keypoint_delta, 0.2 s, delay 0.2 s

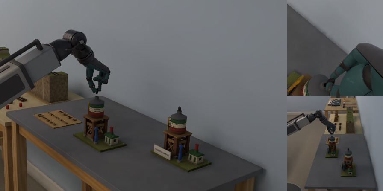R -158 469 1651, -1 100 0, 78 1 63, 0, tips 15 38 122, 16 61 122, 7 33 73, -8 29 67, -16 31 59. Base. Camera 678, 1 28 96, 100 -5 0

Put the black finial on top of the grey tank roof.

R497506496502500503509498509t500508497i501494498m500500501r500500498l501500501 B500500500
